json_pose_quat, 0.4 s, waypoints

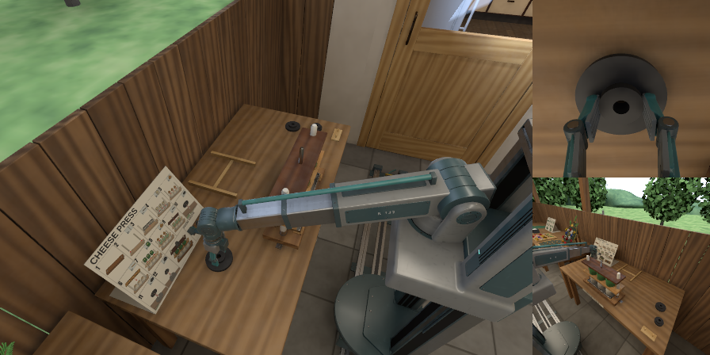R 701 218 26, 0 0 -100, -1 -100 0, 46. Base. Camera 331 652 1030, 25 -64 -73, -93 -36 -1
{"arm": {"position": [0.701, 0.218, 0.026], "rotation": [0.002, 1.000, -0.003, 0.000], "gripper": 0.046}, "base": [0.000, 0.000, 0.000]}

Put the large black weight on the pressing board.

{"arm": {"position": [0.697, 0.193, 0.073], "rotation": [0.001, 1.000, -0.005, 0.001], "gripper": 0.037}}
